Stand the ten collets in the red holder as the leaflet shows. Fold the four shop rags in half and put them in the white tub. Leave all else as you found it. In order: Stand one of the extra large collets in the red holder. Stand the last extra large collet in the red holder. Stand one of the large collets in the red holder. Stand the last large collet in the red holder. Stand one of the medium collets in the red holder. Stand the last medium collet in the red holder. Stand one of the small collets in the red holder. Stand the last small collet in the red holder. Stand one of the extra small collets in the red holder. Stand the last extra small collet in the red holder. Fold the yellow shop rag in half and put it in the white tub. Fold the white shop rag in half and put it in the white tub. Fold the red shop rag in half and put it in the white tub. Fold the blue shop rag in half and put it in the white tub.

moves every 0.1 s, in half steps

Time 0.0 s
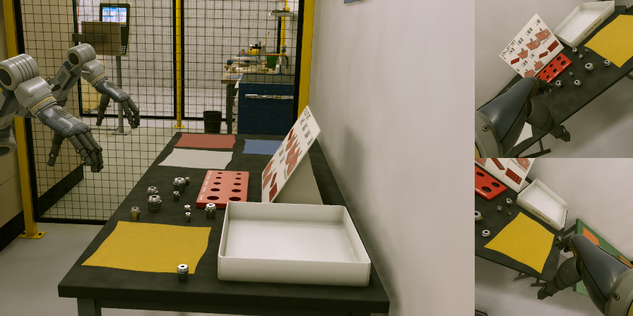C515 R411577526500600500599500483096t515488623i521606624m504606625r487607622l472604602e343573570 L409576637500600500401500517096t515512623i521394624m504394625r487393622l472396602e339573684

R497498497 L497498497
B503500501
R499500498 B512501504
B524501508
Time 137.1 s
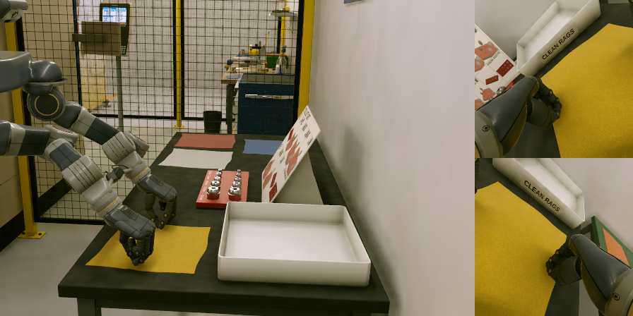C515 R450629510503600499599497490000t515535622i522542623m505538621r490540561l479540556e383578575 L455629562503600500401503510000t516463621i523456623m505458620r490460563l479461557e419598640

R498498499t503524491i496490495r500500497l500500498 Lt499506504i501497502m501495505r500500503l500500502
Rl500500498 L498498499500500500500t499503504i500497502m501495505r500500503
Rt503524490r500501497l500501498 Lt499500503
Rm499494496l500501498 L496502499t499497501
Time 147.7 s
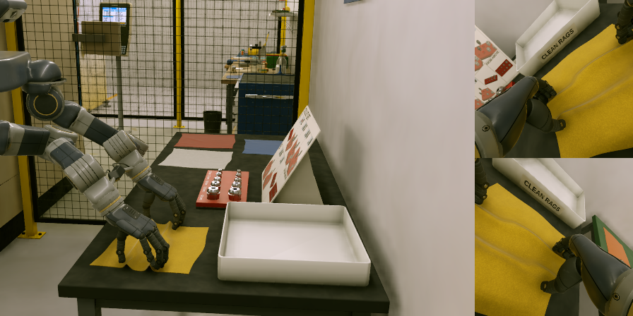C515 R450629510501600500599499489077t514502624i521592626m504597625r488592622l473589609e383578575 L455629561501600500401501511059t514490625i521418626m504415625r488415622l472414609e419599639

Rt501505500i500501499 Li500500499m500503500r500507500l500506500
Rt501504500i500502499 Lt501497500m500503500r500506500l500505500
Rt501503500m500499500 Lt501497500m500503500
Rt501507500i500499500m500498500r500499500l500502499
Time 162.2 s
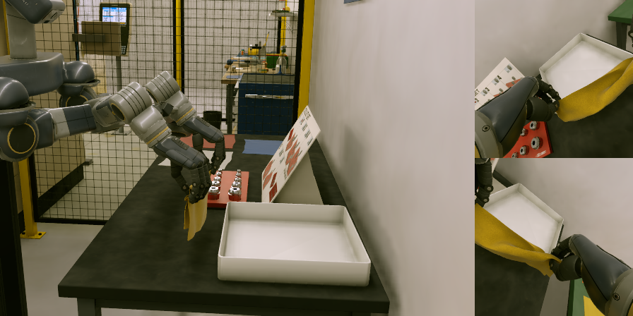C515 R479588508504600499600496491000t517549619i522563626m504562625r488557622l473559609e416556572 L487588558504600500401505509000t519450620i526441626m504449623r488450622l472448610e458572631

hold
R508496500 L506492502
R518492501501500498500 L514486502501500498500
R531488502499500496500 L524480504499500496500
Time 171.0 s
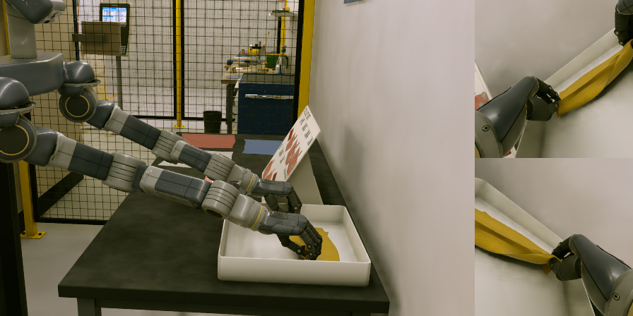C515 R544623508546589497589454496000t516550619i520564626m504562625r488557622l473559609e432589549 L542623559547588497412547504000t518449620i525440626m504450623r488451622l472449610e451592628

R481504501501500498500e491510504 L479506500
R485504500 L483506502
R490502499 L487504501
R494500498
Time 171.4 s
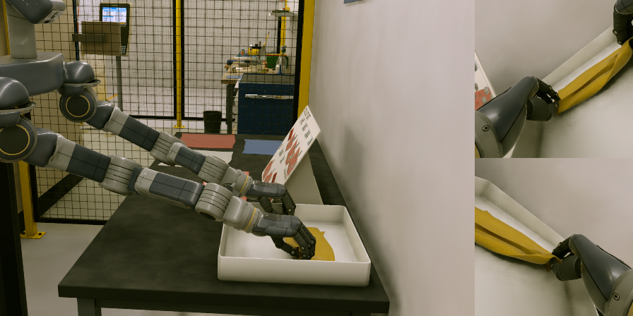C515 R541624508547588498588453496000t516550619i520564626m504562625r488557622l473559609e430591550 L538624559547588497412547504000t518449620i525440626m504450623r488451622l472449610e449594629

hold
hold
hold
L498498499501500498500
hold
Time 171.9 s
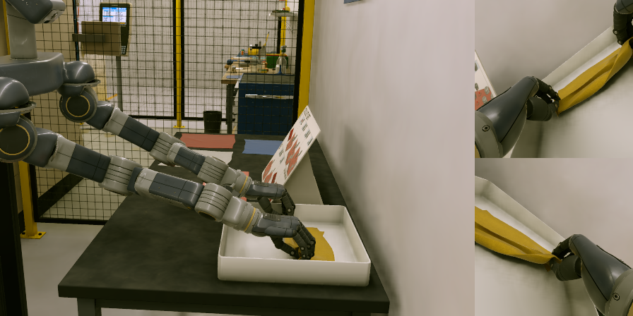C515 R541624508547588498588453496000t516550619i520564626m504562625r488557622l473559609e430591550 L538624559547588498412547504000t518449620i525440626m504450623r488451622l472449610e449594629

L498498499
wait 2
Rt503518490i500480493m501492497r499501500l500501500 Lt501480488i495522491m500504498r500498500l500498500
Rt501501499i501491497m500499499r499507500l499507501 Lt499498498i496509496m500495501r500492500l500495500
Rt499479504i501504499m500507500r500512500l500509501 Lt498520503i498495498m500484502r499479502l500486500
Rt499472505i500509500m500510500r501510500l499513500 Lt498527504i499490499m500484502r500483500l499484500
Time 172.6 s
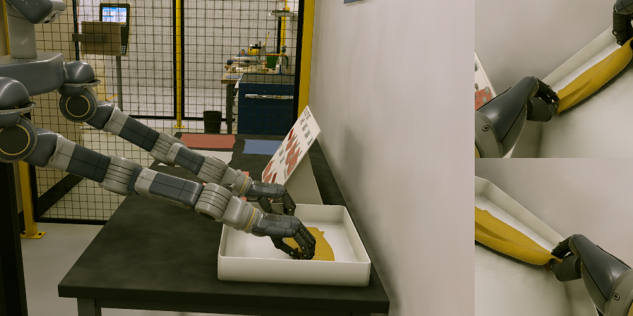C515 R541624508547588498588453496002t516546620i521562625m504564625r487564622l472565610e430591550 L538624559547588498412547504000t518451620i522438626m504446623r487442622l472443610e449594629

Rt499470505i500512501m500510501r500509500l501508499 Lt497531505i499489499m500482502r501491499l500485500
Rt499485502i500507501m500505501l501507499 Lt499516502i499492500r500495498
Rt500496500m500501500 Lt500505500i500498500m500496500l501495500
Rl500502500 Lt500499500
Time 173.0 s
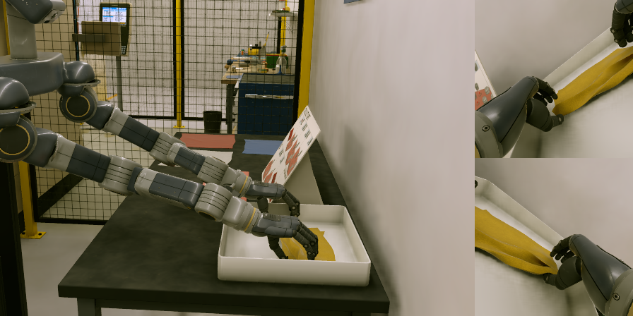C515 R541624508547588498588453496039t515519625i521573626m504573626r487572622l473574609e430591550 L538624559547588498412547504035t515479624i521429625m504429625r488431621l472429610e449594629

Ri500499500 Lt500498500
Rt500501500
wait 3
R487494501 L492494500
R479488500 L482488499
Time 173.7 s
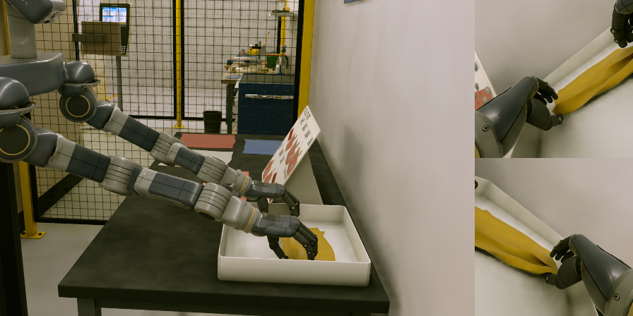C515 R541624508547588497588453496036t515521624i521572626m504573625r487573622l473575609e429591551 L538624559547588498412547504033t515477624i521429625m504429625r487429621l473427610e449594630

R468484502 L473480501
R462480502 L466476501
R458476501499500502500 L466472501501500502500
R460474501501500504500e490484520 L468472502500500506500e506488510
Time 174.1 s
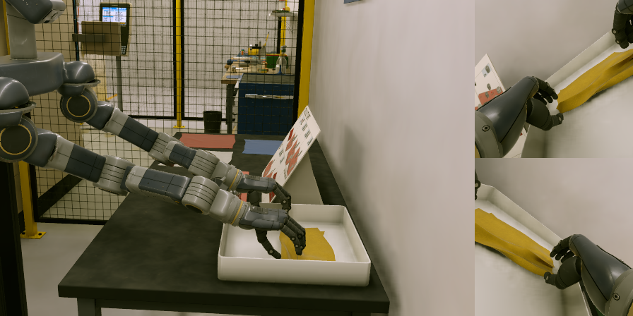C515 R533619508546589497588454496036t515521624i521572626m504573625r487573622l472575609e425592554 L531619559547588498412547505033t515477624i521429625m504429625r487429621l473427610e448595632

R465472501501498511500 L473468501499500510500e511480507
R468468502500498515500 L475466501500500515500
R471464500500500516500 L477464500502500517500
R473462499502500517500 L479462500502500517500
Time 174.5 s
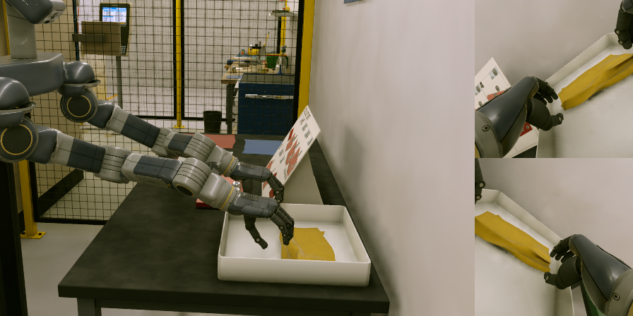C515 R526613509538593498592462496036t515521624i521572626m504573625r487573622l472575609e425585558 L526612560538593498408538504033t515477624i521429625m504429625r487429621l473427610e450591633

R476460497502500517500 L481460501502500515500
R476460497502500517500 L483460502502500515500
R476460497502500515500e515454506 L483462502502500517500
R478460498500500515500 L483460502502500517500
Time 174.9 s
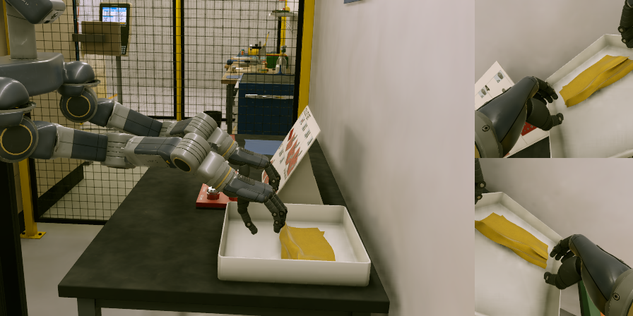C515 R520605508526596499596474496036t515521624i521572626m504573625r487573622l472575609e428576560 L522604560526596499404526505033t515477624i521429625m504429625r487429621l473427610e453585632

R480458499500500516500 L483460502500500516500
R480458499502500517500 L485460502500500516500e517462492
R482462499502500515500 L487462501502500515500e515464490
R484466498501500513500 L488466499501500513500e512474487
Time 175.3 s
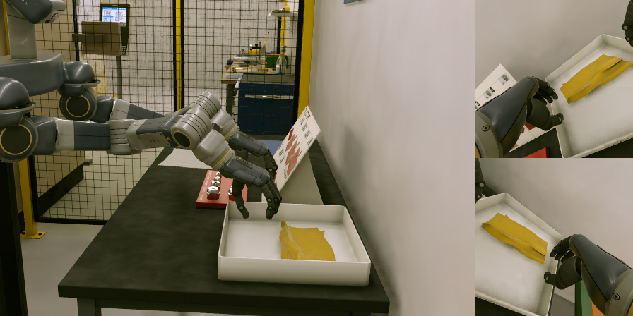C515 R516597508516599500599484496036t515521624i521572626m504573625r487573622l472575609e431568560 L519597561516599499401516505033t515477624i521429625m504429625r487429621l473427610e457578630

R486474498499500510500 L490474499501500511500
R490480499500500506500 L492482500500500506500
R494488500501500504500 L494490500
hold
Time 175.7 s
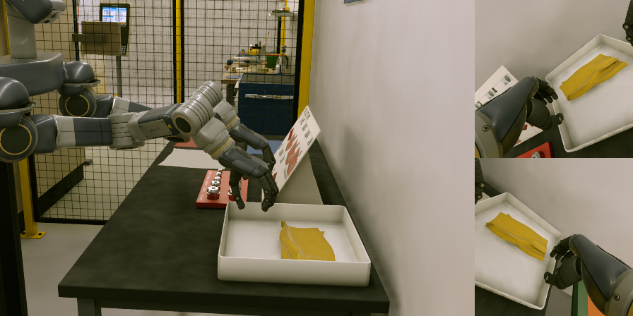C515 R514592508509600500599491495036t515521624i521572626m504573625r487573622l472575609e432564560 L517592561509600499401509505033t515477624i521429625m504429625r487429621l473427610e458575629

hold
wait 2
R498500499
R500502500
hold
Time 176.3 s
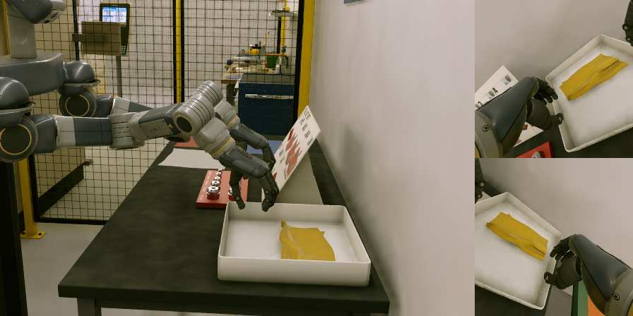C515 R514592508509600500600491495036t515521624i521572626m504573625r487573622l472575609e432564560 L517592561509600499401509505033t515477624i521429625m504429625r487429621l473427610e458575629

hold
hold
R504504499t500501500i500498500r500496500l500496500 L505506497t500497500i500501500
R513514499t501510498i500493498m500497499 L513514497t500493499i500503500m500501500
R521524498t500503500i500497500m500497500l500497500 L522522496t500498500i500501500
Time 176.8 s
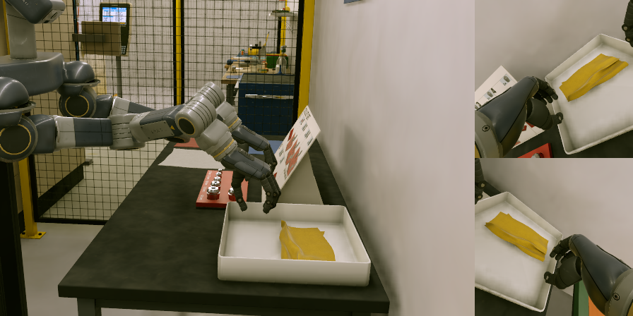C515 R516594508509600500600491495032t515523624i521570625m504572625r487570622l472572609e433565559 L518593561509600499401509505029t515474624i521430625m504430625r487429621l473427610e458576629

R526528495501500498500t500510498i500494499m500497499l500499500 L527528493t500502500
R528530495t501520494i500489498m500494499 L529532493
R530530498t500501500i500499500m500499500 L529532493
R530530496t499492502i500505501m500500501e513508485 L531532494
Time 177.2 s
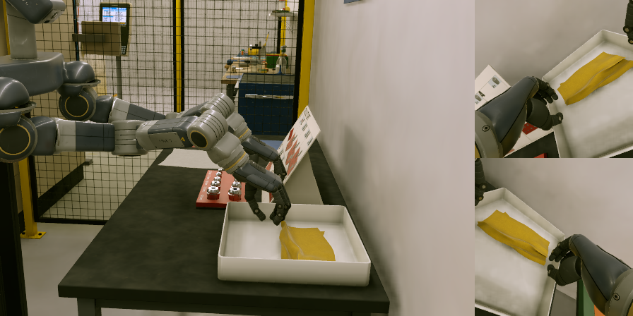C515 R523600508509600500599491495010t516539620i521560624m504567624r487569622l472571609e436569556 L525600559509600499401509505031t515476624i521431625m504430625r487429621l473427610e458578626

R528532497 L531532494
R528530497501500498500 L528532495
R528530497 L526532495501498498500e502500486
R526534497 L524534494
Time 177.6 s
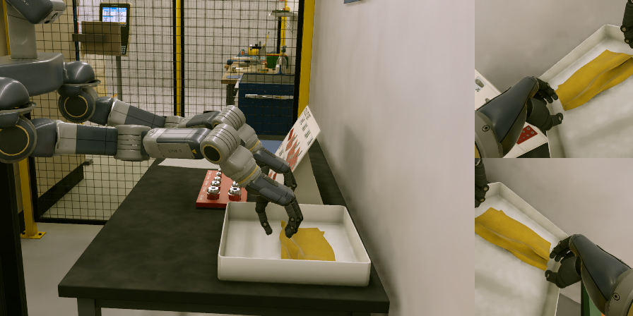C515 R529608507509600500599491495027t515526624i521568625m504568625r487569622l472571609e438571552 L532608558509600500400509504031t515476624i521431625m504430625r487429621l473427610e458579623

R521538498499500498500 L524534496501500498500
R515540498 L518538497
R513538499 L513540497
R507536498 L506540500
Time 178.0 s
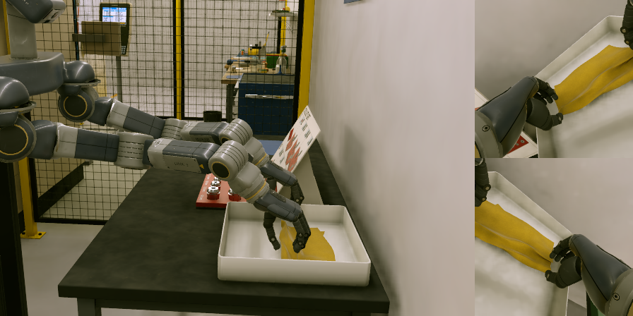C515 R534616507510599499599490496028t515526624i521568625m504568625r487569622l472571609e439575549 L537617557509600500401509505031t515476624i521431625m504430625r487429621l473427610e457582620

R502534499 L502534501
R500528500e501508496 L500528500
R500518500 L501518498
R498508499501500498500 L500508500
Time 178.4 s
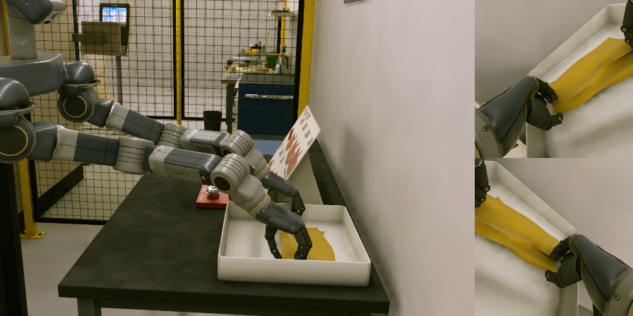C515 R535623507510599500599490495028t515526624i521568625m504568625r487569622l472571609e439577548 L538623557509600500401509505031t515476624i521431625m504430625r487429621l473427610e456585620

hold
hold
hold
hold
R498504499 L496504499
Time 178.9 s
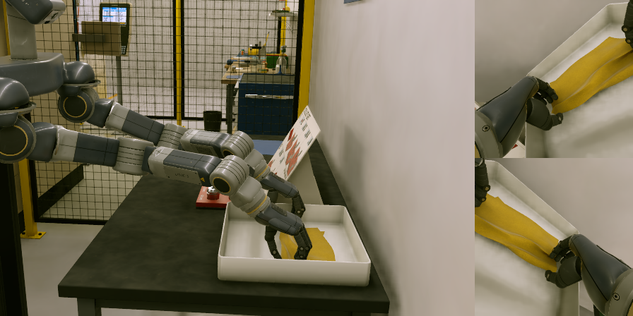C515 R535623507511599500599489495028t515526624i521568625m504568625r487569622l472571609e439578548 L538623557510600500401510505031t515476624i521431625m504430625r487429621l473427610e456585620

R498510499 L496510499499500498500
R498514501499502502500 L499514498
R496514501 L498512499
L498506499
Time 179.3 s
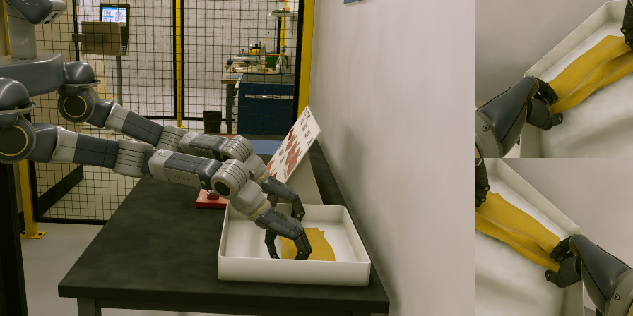C515 R534626507510599499599490495028t515526624i521568625m504568625r487569622l472571609e438579548 L538626557510599499401510504031t515476624i521431625m504430625r487429621l473427610e456587620

hold
R498498499
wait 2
R498500499 L498500499
R498502499 L498502499
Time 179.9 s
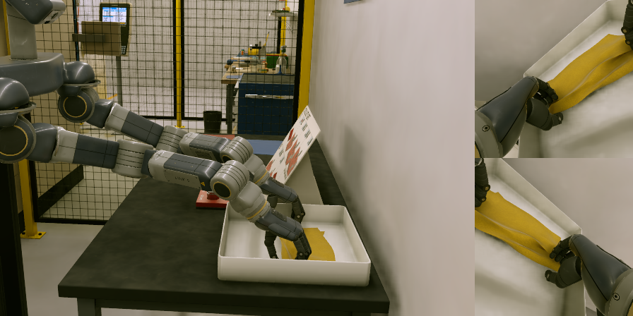C515 R534627507510599499599490495028t515526624i521568625m504568625r487569622l472571609e438579548 L538627557511599499401511504031t515476624i521431625m504430625r487429621l473427610e456587620

R498504499
hold
R498502499 L498500499
L498502499
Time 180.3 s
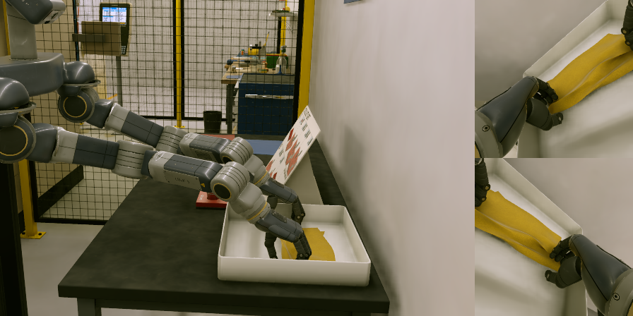C515 R535627507510599499599490495028t515526624i521568625m504568625r487569622l472571609e438580548 L538627557511599499401511504031t515476624i521431625m504430625r487429621l473427610e455587620

R498502499
hold
R498504499t501499501 L498502499
L498504499
hold
Lt500501501
Rt501498500
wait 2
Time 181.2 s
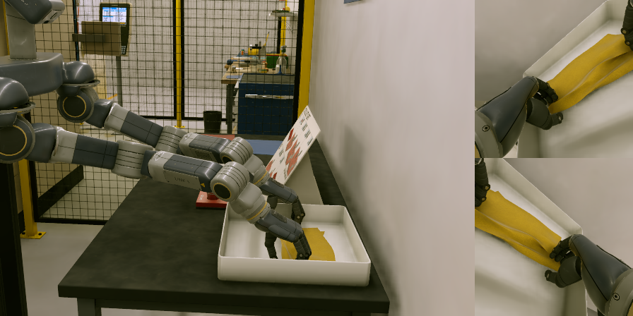C515 R535627507510599499599490495028t515526624i521568625m504568625r487569622l472571609e439580548 L538627557510599499401510505030t515475625i521431625m504430625r487429621l473427610e456587619

Lt500502500
Rt500503500i500496500m500496500r500495500l500496500 Lt500496500i500504500m500504500r500503500l500503500
Rt500504500i500495500m500495500l500495500 Lt500495500r500504500l500504500
Ri500495500m500495500r500494500l500495500 L498502501i500505500m500504500r500504500l500505500
Rt500504500i500495500m500495500r500494500l500495500 Lt500494500i500505500m500504500r500504500l500505500
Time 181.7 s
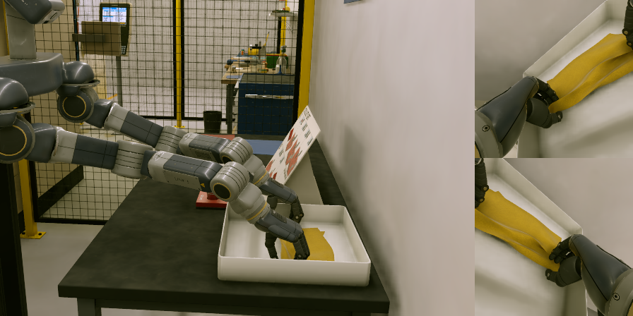C515 R534627507510599499599490495020t515528624i521563625m504563625r487563622l472566609e439580548 L538627557510599499401510505022t515472625i521435625m504435625r487433621l473432610e455587620

Rt500504500i500495500m500495500r500494500l500495500 L500502500t500495500i500505500m500504500r500504500l500506500
Rt500504500i500495500m500495500r500494500l500495500 Lt500495500i500505500m500505500r500504500l500506500
Rt500504500i500495500m500495500r500494500l500495500 Lt500494500i500505500m500505500r500504500l500506500
Rt500504500i500495500m500495500r500494500l500495500 Lt500494500i500505500m500505500r500504500l500506500
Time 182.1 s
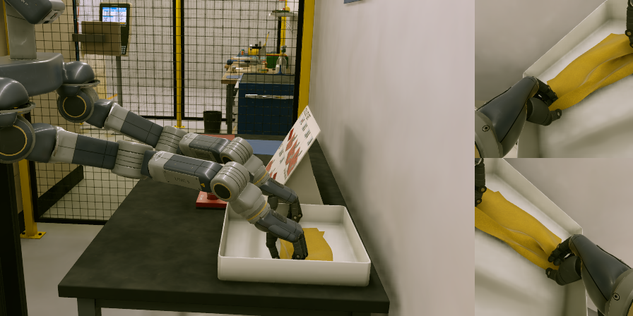C515 R534627507510599499599490495011t515532624i521557626m504557625r487555622l472560609e439580548 L538627557510599499401510504010t515466625i521441625m504440625r487438621l472439610e455587619

Rt500505500i500495500m500495500r500494500l501495500 L498502499t500494500i500505500m500505500r500504500l500506500
Rt500505500i500494500m500495500r500494500l501495500 Lt500494499i500505500m500505500r500504500l500506499
Rt500506500i500494500m500494500r500494500l500495500 Lt500493499i500506500m500505500r500504500l500506499
Rt500507500i500493499m500494500l500495500 L500504500t500493500i500507500m500505500r500504500l500506500
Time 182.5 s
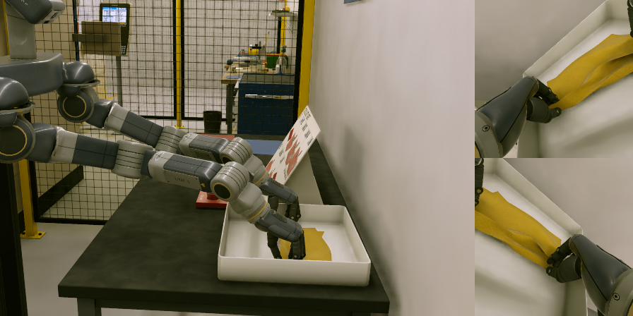C515 R535627507510599499599490495002t514535625i521552626m504552626r487548622l472554609e439580548 L538627557511599499401511505003t515463625i521446626m504444626r487443621l472447609e455587620

Rt500508499i500494498m500494499l500495500 Li500508498m500506499r500504500l500505500
Rt501508499 Lt500497499m500507499r500505500
R498506499t501508499 Li499504499m500508499r500505500
Rl500499500 Lt501491498i499504499m500503499r501507500
